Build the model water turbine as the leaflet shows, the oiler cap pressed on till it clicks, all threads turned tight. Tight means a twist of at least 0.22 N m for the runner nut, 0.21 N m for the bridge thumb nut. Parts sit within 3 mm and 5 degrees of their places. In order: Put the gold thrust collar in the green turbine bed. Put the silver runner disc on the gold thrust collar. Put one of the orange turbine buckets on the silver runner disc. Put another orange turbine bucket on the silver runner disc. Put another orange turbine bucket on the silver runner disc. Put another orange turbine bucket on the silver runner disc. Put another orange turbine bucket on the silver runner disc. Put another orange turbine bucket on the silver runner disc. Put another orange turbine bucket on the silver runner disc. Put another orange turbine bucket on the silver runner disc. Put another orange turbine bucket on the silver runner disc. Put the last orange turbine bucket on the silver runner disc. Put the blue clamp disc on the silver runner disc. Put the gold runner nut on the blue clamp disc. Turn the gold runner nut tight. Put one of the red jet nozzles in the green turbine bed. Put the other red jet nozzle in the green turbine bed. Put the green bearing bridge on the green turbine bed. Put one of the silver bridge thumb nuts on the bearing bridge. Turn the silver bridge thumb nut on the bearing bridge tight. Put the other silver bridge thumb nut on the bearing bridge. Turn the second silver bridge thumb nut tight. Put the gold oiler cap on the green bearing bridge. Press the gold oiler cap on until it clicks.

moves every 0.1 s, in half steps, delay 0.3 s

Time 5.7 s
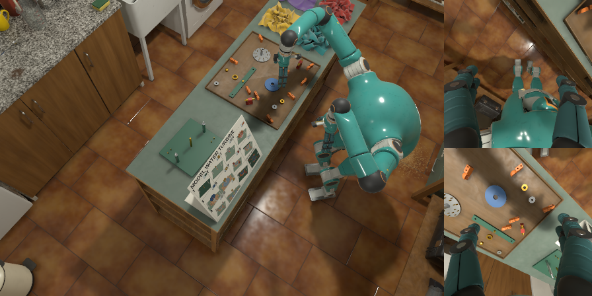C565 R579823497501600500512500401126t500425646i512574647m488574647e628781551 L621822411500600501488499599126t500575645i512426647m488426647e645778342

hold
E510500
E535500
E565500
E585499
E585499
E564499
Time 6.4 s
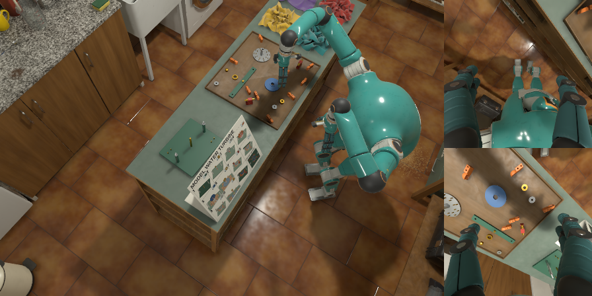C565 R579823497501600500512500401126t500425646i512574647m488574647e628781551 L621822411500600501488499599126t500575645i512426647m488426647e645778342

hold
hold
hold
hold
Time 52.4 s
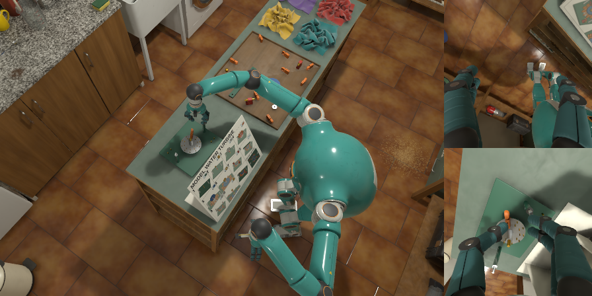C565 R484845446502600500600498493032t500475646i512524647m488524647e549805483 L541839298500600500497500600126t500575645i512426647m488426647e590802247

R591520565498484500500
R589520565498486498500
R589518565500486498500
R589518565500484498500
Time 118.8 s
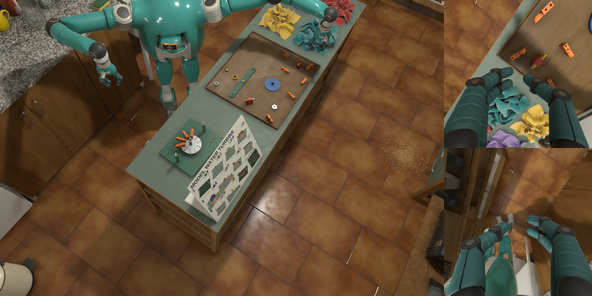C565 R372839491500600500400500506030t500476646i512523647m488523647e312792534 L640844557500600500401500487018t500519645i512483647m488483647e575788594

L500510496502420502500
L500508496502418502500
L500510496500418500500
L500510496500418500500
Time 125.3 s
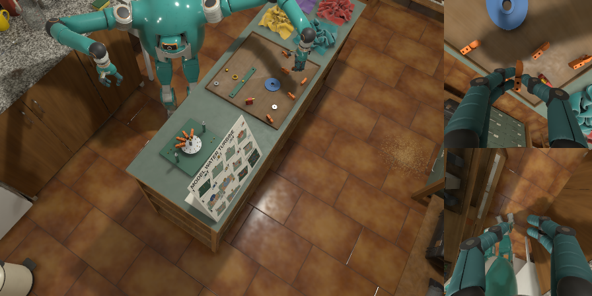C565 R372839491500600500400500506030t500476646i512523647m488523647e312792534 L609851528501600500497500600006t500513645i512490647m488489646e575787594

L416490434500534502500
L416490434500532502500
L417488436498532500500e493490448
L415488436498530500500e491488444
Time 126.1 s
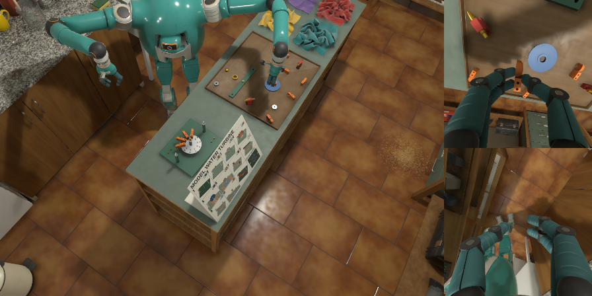C565 R372839491500600500400500506030t500476646i512523647m488523647e312792534 L572847499501600500545499589006t500513645i512490647m488489646e573785574

L417490436498522500500
L414488434500520500500
L417492436500516500500
L417490436498514502500
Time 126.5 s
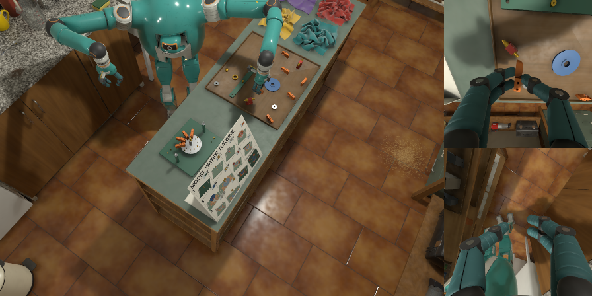C565 R372838491500600500400500506030t500476646i512523647m488523647e312791534 L553844485501600499561500579006t500513645i512490647m488489646e568783558

L419490436500512502500
L416490434500512500500
L416490434498512500500
L417492436498512500500e430498434
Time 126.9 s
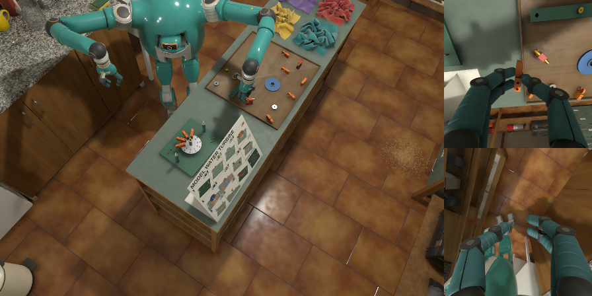C565 R372839491500600500400500506030t500476646i512523647m488523647e312792534 L535842470500600500569500572006t500513645i512490647m488489646e558782541

L417496436500510500500e420500434
L417498436500508500500
L414500434498508500500
L416498434498508500500
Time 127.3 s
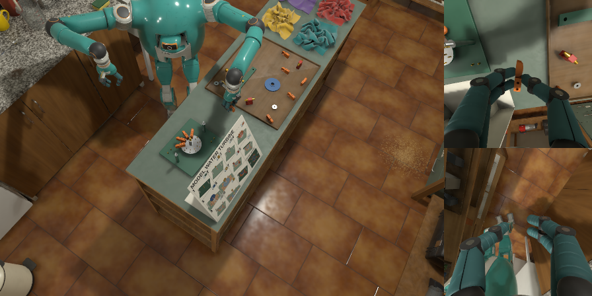C565 R372839491500600500400500506030t500476646i512523647m488523647e312792534 L516841456500600500575500566006t500513645i512490647m488489646e542782526

L421500438498508500500
L435500449498506500500
L456500464498504500500
L479500481
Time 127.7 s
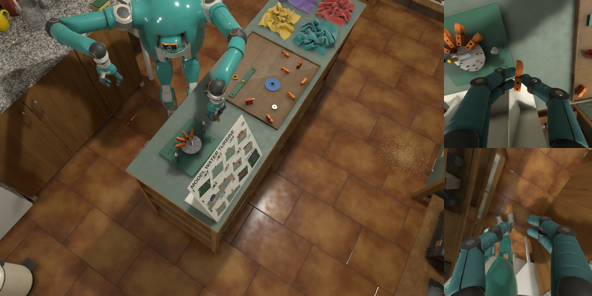C565 R372839491500600500400500506030t500476646i512523647m488523647e312792534 L498841442499600500579500561006t500513645i512490647m488489646e519787513

L494500494
L502500500500500498500
hold
hold
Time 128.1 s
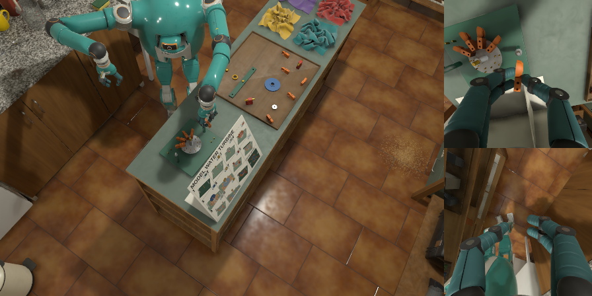C565 R372839491500600500400500506030t500476646i512523647m488523647e312792534 L492841437499600500580501560006t500513645i512490647m488489646e507790510

Li500513494 B501499500
B507495495
B516487488
L496502494 B526478480
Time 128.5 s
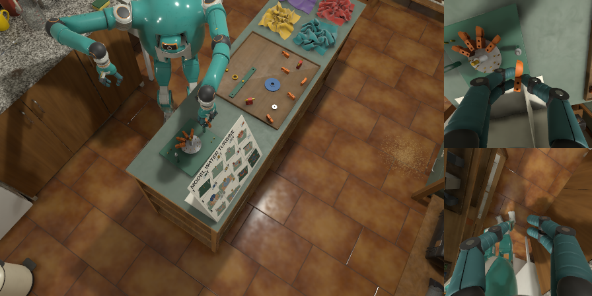C565 R371839491500600500400500506030t500476646i512523647m488523647e312792534 L492841437500600500580500559006t500513645i512490647m488489646e507790510

B533473476
B534473475
B529477479
B520484485
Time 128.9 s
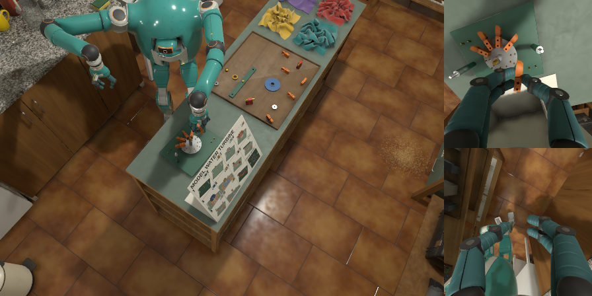C565 R359839483500600500401500511030t500476646i512523647m488523647e301792530 L476841423500600500583500555006t500513645i512490647m488489646e495790495

B509493493
hold
hold
hold
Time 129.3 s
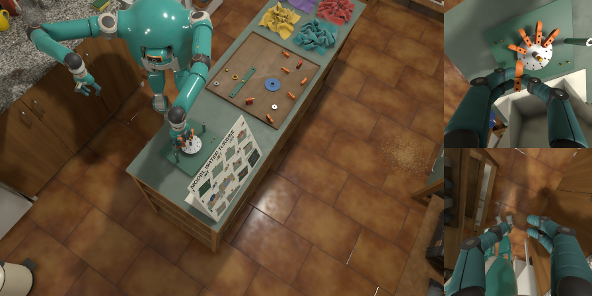C565 R346839476501600500401501516030t500476646i512523647m488523647e292792526 L461841410501600500586499551006t500513645i512490647m488489646e484790482

hold
hold
hold
hold
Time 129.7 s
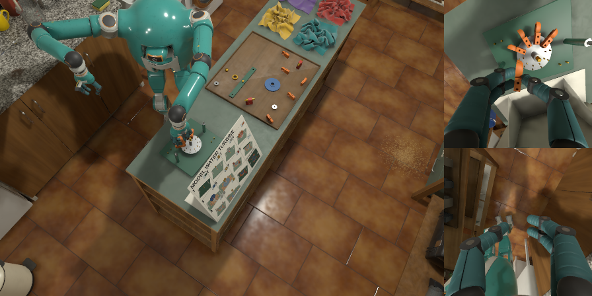C565 R348839477500600500401500516030t500476646i512523647m488523647e293792527 L462841412500600500586500551006t500513645i512490647m488489646e484790483

L500502500500518500500
L500504500500538500500
L500506500500558500500
L502506500500574500500
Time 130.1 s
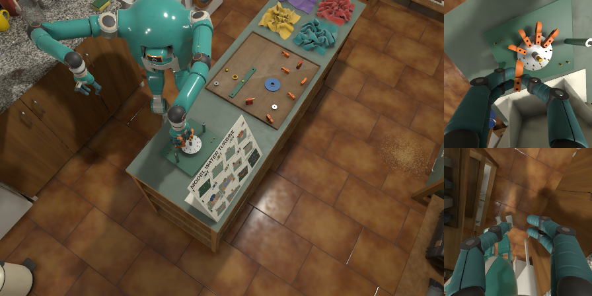C565 R348839477500600500401500516030t500476646i512523647m488523647e293792526 L462841411500600500589500546006t500513645i512490647m488489646e484790483

L502508500500582500500
L500510500500586500500
L500510500500584500500
L500508500500586500500
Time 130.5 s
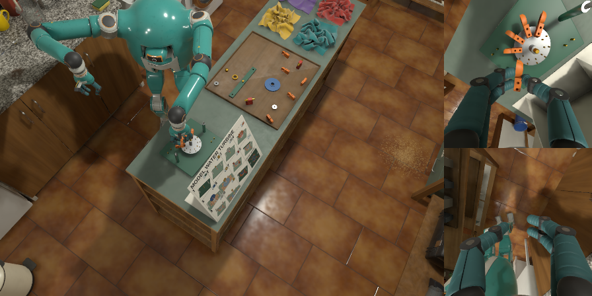C565 R348839477500600500401500516030t500476646i512523647m488523647e292792526 L462842411500600500600500495006t500513645i512490647m488489646e485791482

L500508500500586500500
L500508500500586500500
L500508500500584500500
L502508500500586500500
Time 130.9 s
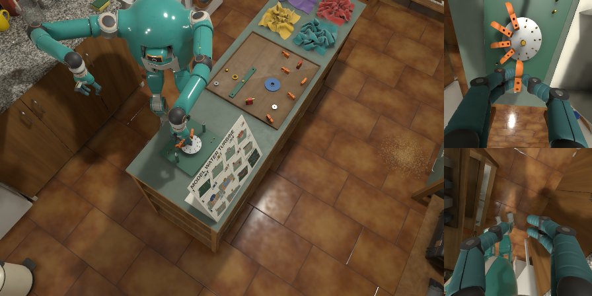C565 R348839477500600500401500516030t500476646i512523647m488523647e292792526 L462844411500600500577500436006t500513645i512490647m488489646e486792482

L502510500500586500500
L500510500500586500500
L500510500500586498500
L500508500500586498500
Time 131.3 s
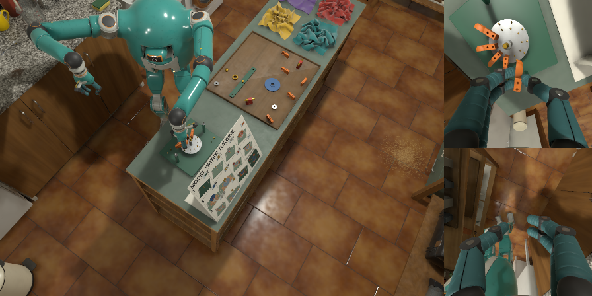C565 R348839477500600500401500516030t500476646i512523647m488523647e292792526 L462846411500600500522500403006t500513645i512490647m488489646e487793482

L500510500500584500500
L500512500500586500500
L500512498500586500500
L500510498500586500500
